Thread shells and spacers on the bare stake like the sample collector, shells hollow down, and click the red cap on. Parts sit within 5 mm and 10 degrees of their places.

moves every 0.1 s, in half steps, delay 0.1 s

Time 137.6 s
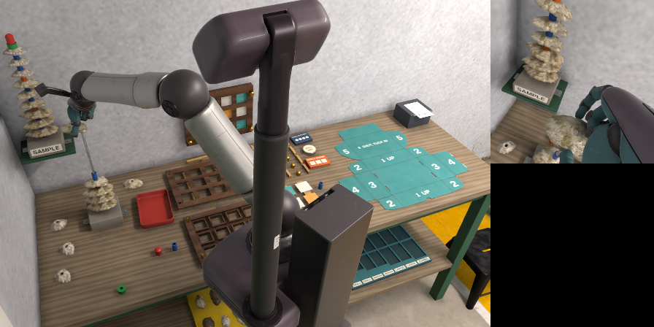C540 R376690516473596490465500594029t517518607i516577608m506545563r490543557l478541551e472617447

R508534524502492501500
R506524510t499512496i502487495m500500499r499500499
R504514504
hold
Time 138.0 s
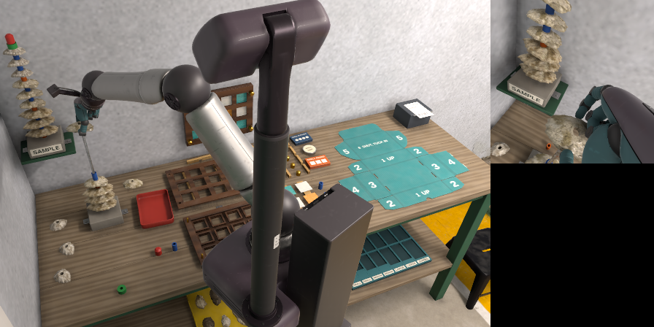C540 R377696520473596489461500592029t517518607i516578608m506545563r490543556l478541551e471619450

hold
hold
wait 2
R504498497
R504500496
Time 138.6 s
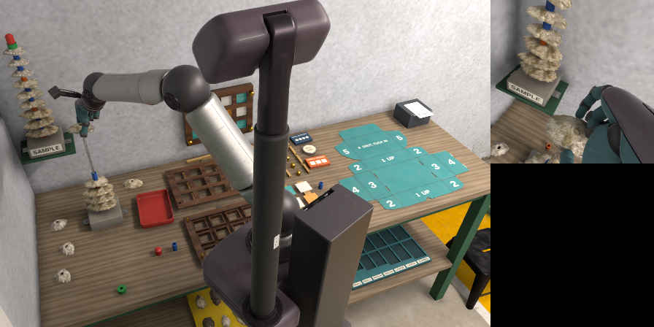C540 R377696520473596489461500592028t516518607i516578608m506545563r489543556l478541551e471619450

R506502496
R505506498
R504508500
R504510500
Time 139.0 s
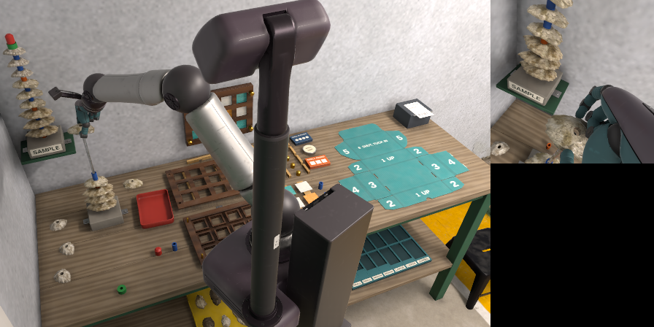C540 R377697520473596489460499592028t516518607i516578608m506545563r489543556l478541551e471619450

R503512499
hold
hold
R504500500
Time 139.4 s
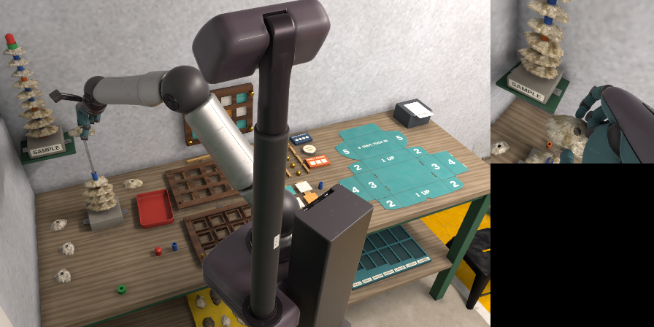C540 R377699520473596489461500592028t516518607i516578608m506545563r489543556l478541551e470619450

hold
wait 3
R503544499
R503588499
R503632499
